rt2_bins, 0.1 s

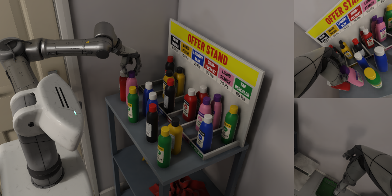R 489 -464 436, 0 0 -100, 100 0 0, 104, tips 9 -10 133, 25 112 135, 7 113 135, -11 113 131. L 485 544 208, 0 0 -100, -99 -16 0, 22, tips 16 -32 133, 25 -71 135, 6 -70 135, -11 -46 60. Base. Camera 68 -439 826, 37 73 -58, 89 -45 0

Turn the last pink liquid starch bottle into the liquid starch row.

0 128 128 128 128 128 128 0 128 128 128 128 128 128 128 128 128 128 128 128 128 128 132 127 128 125 237 128 128 128 128 128 128 128 128 128 128 128 128 128 128 128
